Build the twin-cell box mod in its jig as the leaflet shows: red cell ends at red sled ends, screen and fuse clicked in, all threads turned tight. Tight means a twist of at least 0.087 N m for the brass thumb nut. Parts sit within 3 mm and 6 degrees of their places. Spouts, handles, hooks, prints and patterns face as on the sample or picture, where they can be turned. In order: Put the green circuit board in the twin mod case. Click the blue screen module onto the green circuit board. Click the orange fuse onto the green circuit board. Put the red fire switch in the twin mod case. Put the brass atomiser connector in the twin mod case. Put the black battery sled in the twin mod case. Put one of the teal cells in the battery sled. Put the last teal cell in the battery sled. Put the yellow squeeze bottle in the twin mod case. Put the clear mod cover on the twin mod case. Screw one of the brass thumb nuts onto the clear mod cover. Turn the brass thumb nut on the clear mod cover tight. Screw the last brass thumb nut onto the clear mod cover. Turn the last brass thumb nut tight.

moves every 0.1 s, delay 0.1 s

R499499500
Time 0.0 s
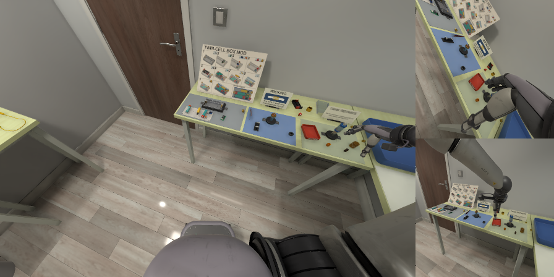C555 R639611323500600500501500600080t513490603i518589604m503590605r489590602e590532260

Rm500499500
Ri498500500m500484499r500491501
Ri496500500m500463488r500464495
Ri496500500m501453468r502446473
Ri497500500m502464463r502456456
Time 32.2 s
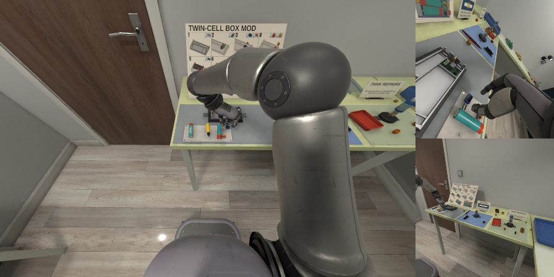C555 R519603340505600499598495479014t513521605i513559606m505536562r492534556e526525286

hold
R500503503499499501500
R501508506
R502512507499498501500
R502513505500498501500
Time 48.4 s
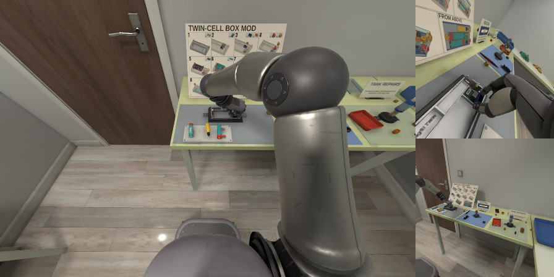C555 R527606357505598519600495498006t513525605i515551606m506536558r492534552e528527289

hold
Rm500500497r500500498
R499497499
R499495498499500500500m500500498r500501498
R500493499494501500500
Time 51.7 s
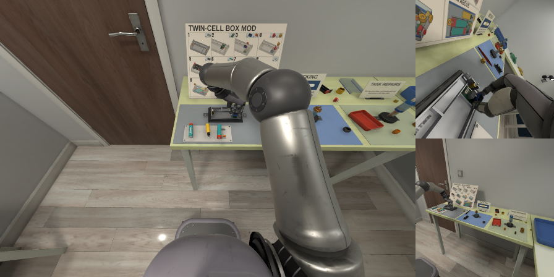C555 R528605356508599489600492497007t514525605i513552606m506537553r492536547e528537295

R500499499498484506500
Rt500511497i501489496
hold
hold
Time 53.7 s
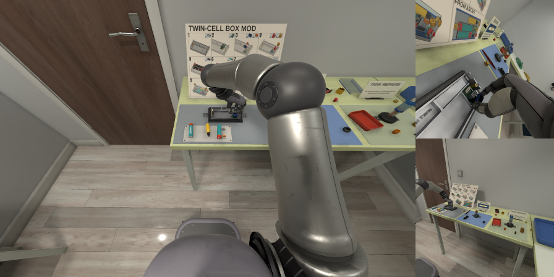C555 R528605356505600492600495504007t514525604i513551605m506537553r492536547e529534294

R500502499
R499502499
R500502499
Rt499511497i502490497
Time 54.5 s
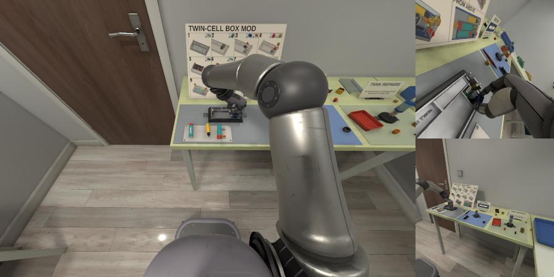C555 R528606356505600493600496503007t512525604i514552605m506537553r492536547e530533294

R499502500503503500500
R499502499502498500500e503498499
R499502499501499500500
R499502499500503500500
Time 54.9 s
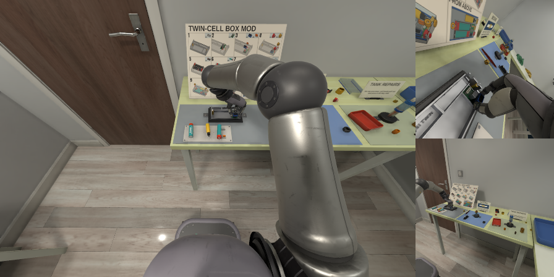C555 R528606357504600496600496500006t512526604i513552606m506537553r492536547e529534294

R499502499500501500500
R500503499500497500500
R500503499500497500500
R500503499500500500500
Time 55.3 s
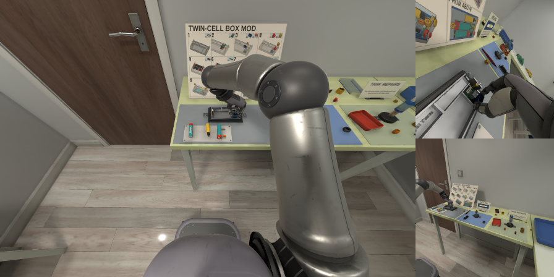C555 R528606357504600496600496501006t512526604i513552606m506537553r492536547e530533294

hold
hold
hold
R499502500499502500500t504523492i504477490m500500501r500500501
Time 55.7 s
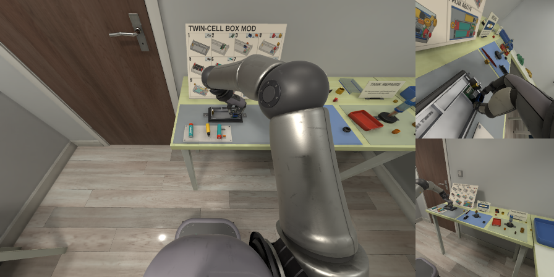C555 R528606357504600496600496500006t512526604i514552606m506537553r492536547e530533294

R499502500499504500500t506534483i507466480
Rt506538479i508463476
R500503500i509463476
R500504500m500500499r500500499
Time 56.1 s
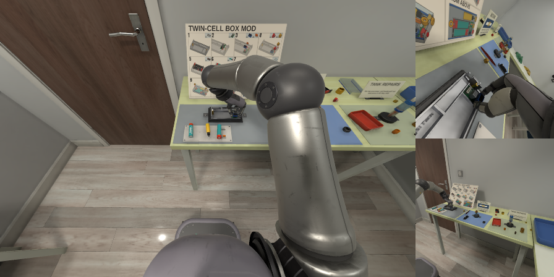C555 R528606357504600495600496496005t513527604i513551605m506537554r492536548e529534295

R500505499
R500506499
R500507499
R500507500
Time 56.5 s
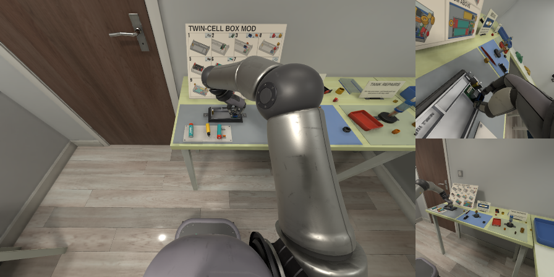C555 R528607357504600496600496496005t513527604i513551605m506537553r492536547e529535295

R500508500
R500509500
R501510499
R501511499
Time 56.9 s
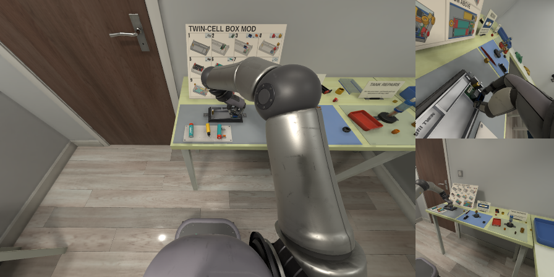C555 R528607357505600496600495496005t513527604i513551605m506537553r492536547e529535295

hold
R501508499
R501506499
R501504499
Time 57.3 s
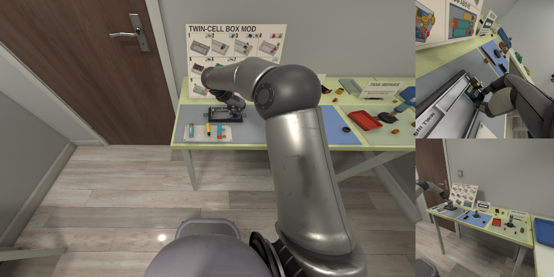C555 R528607357505600496600495496005t513527604i513551605m506537553r492536547e529535295

R501503499
R501502499
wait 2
R500501499t504532484i507468482r500501500
R500500499t503526489i505473487
R500499499t502522491i504477490
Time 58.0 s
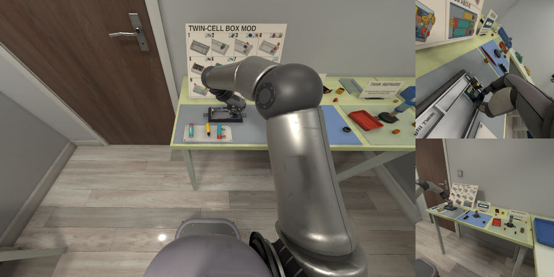C555 R528607357505600495600495496005t513527604i513551605m506537553r492536547e529535295

R501498499t502519493i504480492
R501497500t502517494i503482493
R500496500t502515495i501483494
Rt502512497i500487496
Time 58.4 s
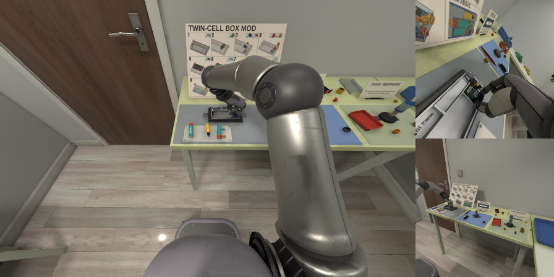C555 R528607356504600495600496496006t512526604i516552606m506537553r492537547e529534294

Rt502511497i499487496
hold
Ri501488496
hold
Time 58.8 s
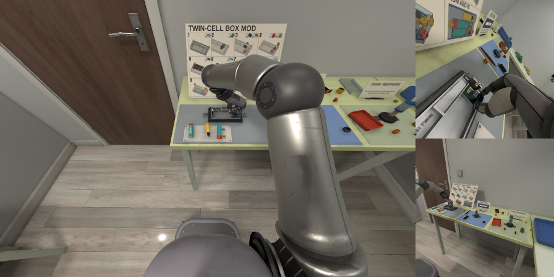C555 R528606356504600495600496496007t513525605i513552606m506537553r492537547e529534294

hold
R500501499
R500502499
R500503499
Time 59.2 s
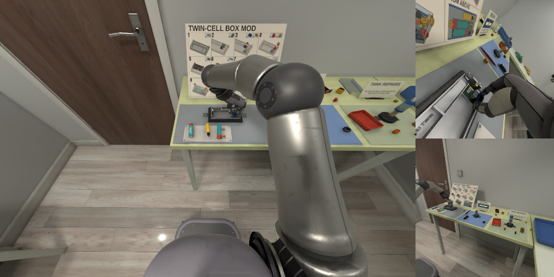C555 R528606356504600495600496496007t513525605i513552606m506537553r492537547e529534294

R500503499
hold
hold
Rt500509497i501491497
Rt500503499i500497499
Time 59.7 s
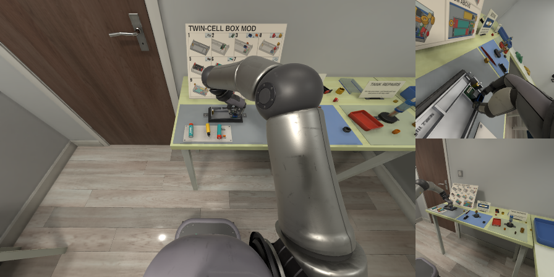C555 R528607357504600495600496496007t513525605i513551606m506537553r492537547e529535294

Rt500499500i500501500
Rt500498500i499503500
Rt500497500i499504500
Rt500497500i499505500
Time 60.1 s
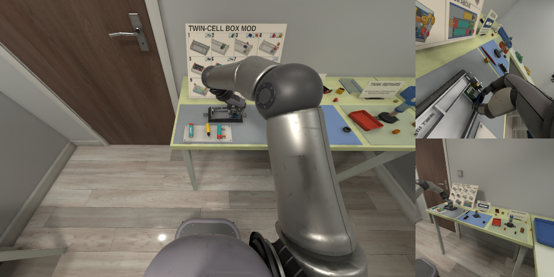C555 R528607357504600495600495496009t513523605i513552605m506537553r492537547e529535294

R500501499i499506500
Rt500499500i499507501
Ri499508501
R501497499i499508501
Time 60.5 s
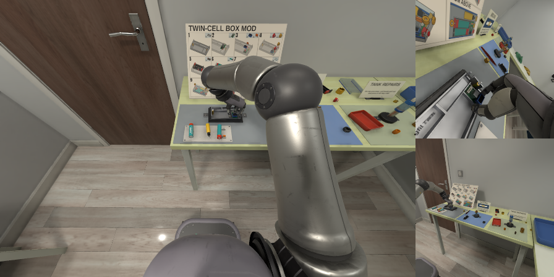C555 R528607357504600495600495496012t513520605i513553605m506537553r492537547e529535294

R501491499i499508501
R502484497502501501500i499509501e507491495
R502478495503501502500i499508501
R501477494504500503500
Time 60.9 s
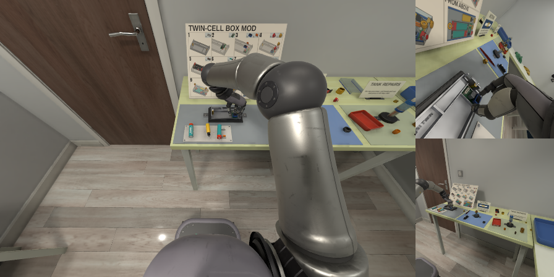C555 R528604356504600496600496496015t513520605i512558606m506537553r492537547e529533294

R500480494504500503500t500501500i500502500m500500502r500499501
R499487496i501497500m500499505r500498505
Ri501495500m500500505r500497505
R499498499500500501500t500501500m500500505r500498506
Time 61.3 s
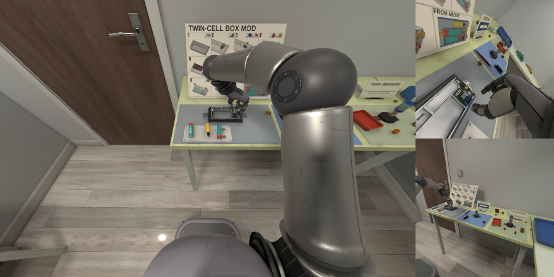C555 R528598355501600500600499496015t513521605i512561606m506537556r492535549e532528290

Rm500500505r500499504
Ri500499499r500500503
Rr500500502
Rm499500501
hold
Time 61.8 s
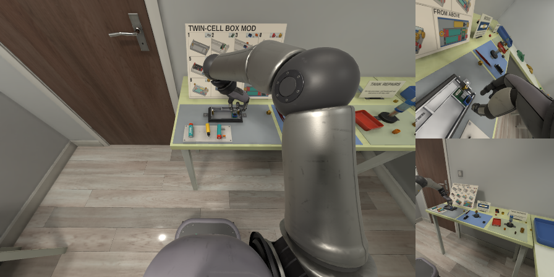C555 R528598355500600500600500496012t513522605i513557605m505537562r492533555e532528290

Rm500500501
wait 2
Rt500499500i500501501
Rt499493501i499509502
Rt499481501i499520501
Rt500473499i500527498
Rt501475498i501523497
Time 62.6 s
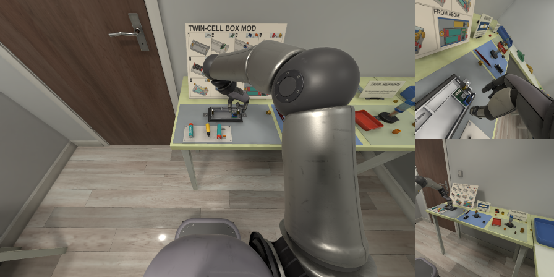C555 R528598355500600500600500496030t512510606i512571607m506537562r492533555e532528290

hold
Rt500492498
hold
hold
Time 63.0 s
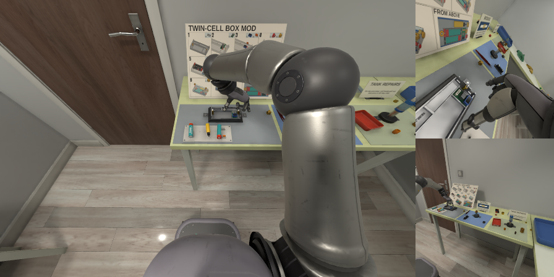C555 R528598355500600500600500496060t513490603i513589604m506537562r492533555e532528290

R497500494500490500500t500509500i500492501
R495501487500480500500t500514496i500488497
R493501481501469500500t500516489i500488493
R492501477501465500500t500513488i500488487e516473473
